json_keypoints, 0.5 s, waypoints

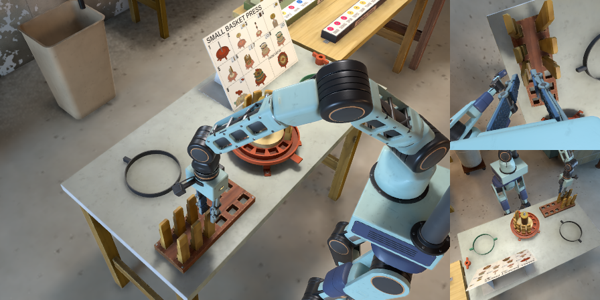R 452 273 148, 0 1 -100, 98 -19 0, 30. Base. Camera 77 817 1176, 33 -56 -76, -87 -50 -1
{"arm": {"points": [451.9, 272.2, 268.2, 427.6, 277.6, 148.2, 476.9, 268.1, 148.3]}, "base": [0.0, 0.0, 0.000]}

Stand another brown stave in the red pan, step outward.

{"arm": {"points": [451.9, 272.1, 264.2, 427.6, 277.3, 144.2, 476.9, 267.6, 144.3]}}
